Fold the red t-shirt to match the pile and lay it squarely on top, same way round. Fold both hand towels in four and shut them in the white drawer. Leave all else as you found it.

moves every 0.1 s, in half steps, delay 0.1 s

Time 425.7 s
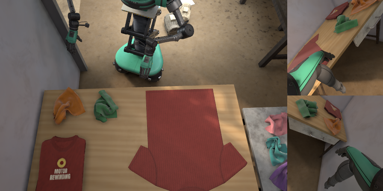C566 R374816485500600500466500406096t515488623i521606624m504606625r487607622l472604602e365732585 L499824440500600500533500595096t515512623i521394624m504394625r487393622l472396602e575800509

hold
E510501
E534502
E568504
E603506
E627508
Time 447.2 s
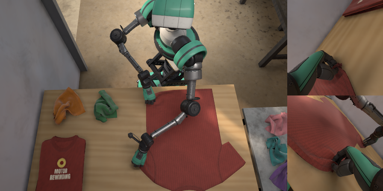C566 R512841389500600499538499408000t517544621i522558625m505558625r488553622l472555609e455783481 L488841286499600499546501589000t516453621i520440626m504442625r488447622l472445609e569795357

R504500501 L510496500502500502500i500520492
R507494503i499482493r500499500 L520478498501500506500t503478488m501508496r500501500l500501500
R509486502 L528456498501500512500
R513478503 L535442501499500515500i498520492
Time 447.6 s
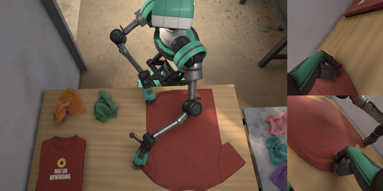C566 R513840389500600500538500408000t517545622i522559626m505558625r488552622l472554609e455783481 L491837286495600500546502589000t517454621i522440626m504444624r488447622l472446609e575794357

R515474505t502523488l500499500 L539438502499500515500
R517474505502500500500 L543440501501502514500m500507497
R517476503 L545444501501502516500
R518478500 L547448502501500516500
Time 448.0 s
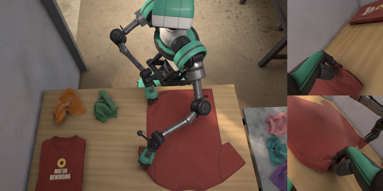C566 R516835390500600501538500408000t517545622i522559626m505558625r488552622l472553609e455781479 L499825286485599500546507589000t517453621i521440626m504445624r488448622l472446609e587789356

R521480502 L548450504501500516500
R521480502 L550450504499500516500
R521480502 L552452503499500516500
R521482502 L556456503499500516500
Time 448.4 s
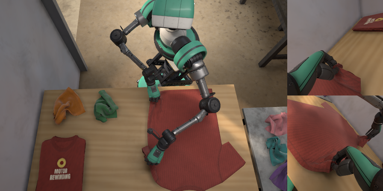C566 R520831390500600501538500408000t517545622i522559626m505558625r488552622l472553609e456780477 L509815286473596499544513589000t517453621i521440626m504445624r488448622l472446609e599786360

R523482503 L560460502499502516500
R525484503 L562462503499500516500
R527484500 L564464503499500515500
R527486501 L566466502501500514500
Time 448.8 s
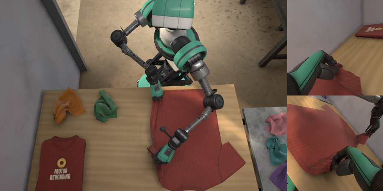C566 R525827390500600501538500408000t517545622i522559626m505558625r488552622l472553609e457779475 L522806287461592498542519589000t517453621i521440626m504445624r488448622l472446609e606792367

R527488501 L566472502501500516500
R525492503 L568478502499500516500
R527494502 L568488504499500516500
R529498502 L570498504500500518500e515528544
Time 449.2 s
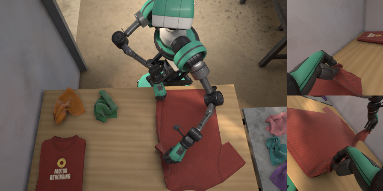C566 R530825390500600501538501408000t517545622i522559626m505558625r488552622l472553609e459779472 L534802287452588498540523589000t517453621i521440626m504445624r488448622l472446609e609799375

R529504502 L570510504500502518500
R529508502e518518490 L570518502499502516500
R527512502e521528492 L568526502499500516500
R527512502e521530494 L566530502500500518500
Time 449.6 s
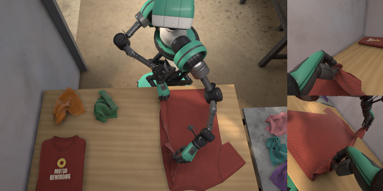C566 R536827391500600501538501408000t517545622i522559626m505558625r488552622l472553609e463782470 L547805288442581498537529588000t517453621i521440626m504445624r488448622l472446609e611804384

R527512501e521528494 L564534503500500518500
R527512501e523528495 L562534501500500518500
R527514501e524530497 L562538501499500516500
R525518503e522530497 L560540502497500517500
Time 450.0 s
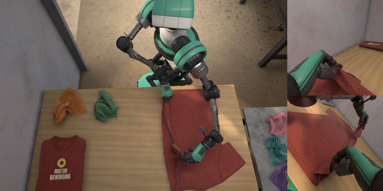C566 R541829391500600501538501408000t517545622i522559626m505558625r488552622l472553609e467788469 L559812289432573498533533588000t517453621i521440626m504445624r488448622l472446609e609809390

R523520501e522530499 L556544503498500519500
R523520501498500500500e525532501 L554548503500500518500
R520520500e528536506 L551550501500500518500
R521522502e532542508 L549554502500500520500
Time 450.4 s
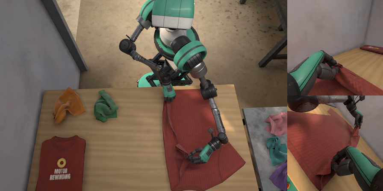C566 R545834391500600500538500408000t517545622i522559626m505558625r488552622l472553609e472794469 L570821289423564497529538588000t517453621i521440626m504445624r488448622l472446609e606813393

R520522500e535544511 L547556500498500521500
R518522500e533542511 L541556502498500519500
R513518501e527532511 L531544500499500516500
R509514502e518522508 L518532500501500512500
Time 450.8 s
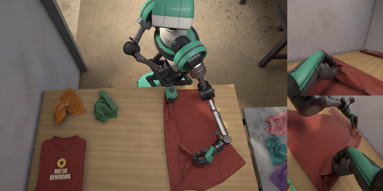C566 R549838391500600501538501408000t517545622i522559626m505558625r488552622l472553609e478802471 L578832290415553497523542588000t517453621i521440626m504445624r488448622l472446609e603814391

R504506501 L508514500
hold
hold
hold
hold
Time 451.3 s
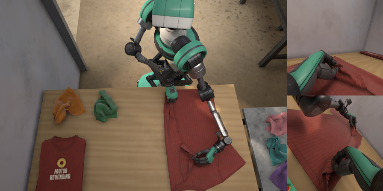C566 R550839391500600500538500408000t517545622i522559626m505558625r488552622l472553609e479803472 L579834290414551497522543588000t517453621i521440626m504445624r488448622l472446609e602814390

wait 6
R495500503 L496502501
R489500508 L492504500t502479489
R488500511t501516493i498486495m500493497r500502500l500502500 Lt501486493i500516494m500504498r500499500l500499500
R492500510500498500500t499501500i498494498m500498499r500506500l500506500 L496502501498498502500t499501500i500507497m500499500r500495500l500495500
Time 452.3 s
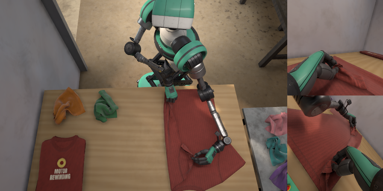C566 R548839392500600500538500408000t517545622i522559626m505558625r488552622l472554609e478804473 L578834289414551497522543588000t517453621i521440626m504445624r488447622l472446609e602814390

R495500507t498487502i499503499m499505500r500510500l500509500 L500500500t498515503i500498499m500492501r500493499l500492500
R499500506t498489502i499500499m500502500r500506500l500506500 L502500500t498513503i499501499m500496501r500494500l500494500
Rt498484502i500507500m500507500r500508500l500508500 L506498499t498517503i500493500m500492501r500491500l500492500
R501502504t499490501i500503500m500503500r500503500l500504500 L506500501500500498500t500506501i500497500m500497500r500496500l500496500
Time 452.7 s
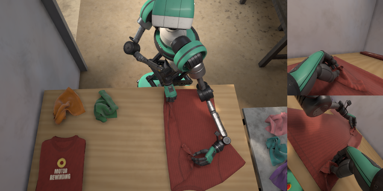C566 R548839394500600500539500408014t515533624i521561625m504561625r488562622l472563609e477804474 L578834289413550496521543588014t515468624i521439625m504439625r488439622l472437609e602815390

R501500506t500486500i500507500m500508500r500507500l501508500 L506498501t500507500i500493500m500493500r500492500l500492500
R502498508t500492500i500502500m500504500r500503500l501503500 L504496501501500496500t500501500i500498500m500498500r500498500l500497500
R502496508t500488500i500507500m500510500r500507500l500507500 L506494501t500506500i500493500m500494500r500493500l500493500
R502496508t500492500i500504500r500504500l500504500 L508494500501500496500t500502500i500498500m500498500r500498500l501498500
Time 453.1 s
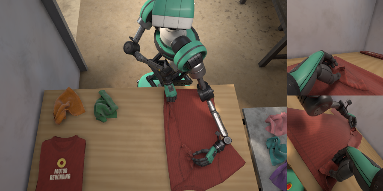C566 R548839395500600500539500408033t514520624i521567625m504569625r488568622l473570609e477804474 L579834290415552496522542588026t515473625i521433625m504433625r488432622l472430609e603814390

R502494508t501489499i500509500m500509500r500509500l500509500 L511490502500500492500t500507500i500493500m500493500r500493500l501493500
R501492506500498500500t501496500i500505500m500503500r500505500l500505500 L509488502499500488500t500502500i500498500m500498500r500498500l500498500
R499488504t501497500i500509500m500506500r500509500l500507500 L509484502501500484500t500507500i500493500m500494500r500494500l500494500
R496484503500496500500t500500501l500505500 L507482505502500479500t500502500i500498500m500498500r500498500l500498500
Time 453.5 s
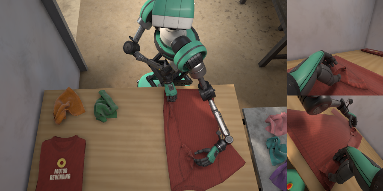C566 R548837396500600500540500408052t515512624i521578625m504579625r488579622l472580609e476804475 L581832290420560496526540588039t515480624i521426625m504426625r488425622l472423609e605813391

R496478503500494500500t500499500i500506500m500505500r500506500l500506500 L507478505501500475500t500507500i500494500m500493500r500493500l500494500
R496474503500494500500 L508474507501500475500t500502500i500499500m500498500r500498500l500498500
R498470500500494500500t500499500 L509470506501500477500t500507500i500494500m500494500r500494500l500494500
R496468501500496500500l500501500 L510468508501500477500i500494500m500495500r500495500l500495500
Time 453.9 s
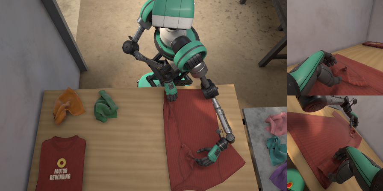C566 R547832396500600500544500410056t515511624i521582625m504582625r488583622l472585609e475802474 L584827291431572497532534588050t514486625i521421625m504420625r488420622l472418609e611811394

R496466501500494500500 L510468508501500477500
R496466501i500501500m500501500r500501500 L510468508501500477500i500499500m500499500r500499500l500499500
R496472501500496500500e490482490 L509472506500500482500t501501500i500499500m500499500r500499500l500499500
R496478501e488478490 L507480505499502488500
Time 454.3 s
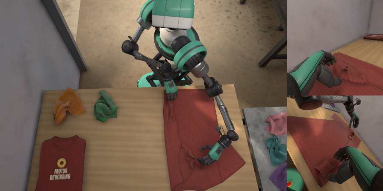C566 R547826396500600500546500411057t515510624i521583625m504583625r488583622l472585609e474799472 L586822292441581497536529589056t515488624i521418625m504418625r488417622l472415609e616807395

R498488500500498500500e490484492 L503488504501502494500t500501500
hold
hold
hold
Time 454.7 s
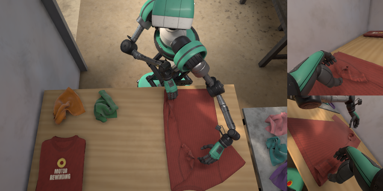C566 R546825396500600500547500412058t515510624i521583625m504583625r488583622l472585609e472798471 L587821293443582498537528588057t515489625i521417625m503417625r488417622l472414609e617806395

R494500501500496500500e492490500 L495500497499504496500
R491500504500490502500e482478500 L489500496498510490500
R483500506503482504500e471468500 L480498494499518484500
R477502507503476504500e472470504 L474498493498524480500
R475504507503474504500 L470498492497528476500
